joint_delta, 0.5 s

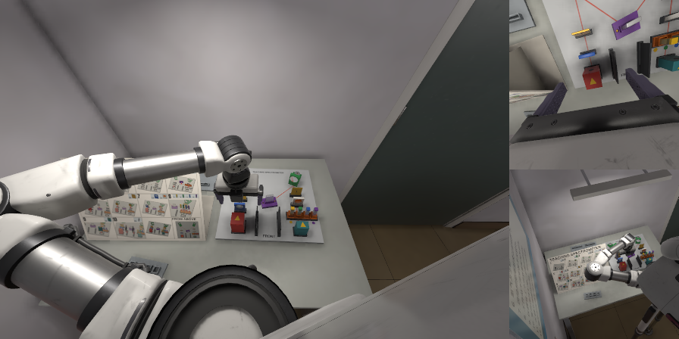R joints -56 105 88 141 85 77 -63, 556 -92 157, 10 -4 -99, -38 -92 0, 109. Torso joints 683. Base. Head -20 48. Camera 244 -27 653, 63 -23 -74, -34 -94 0

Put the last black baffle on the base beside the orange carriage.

done
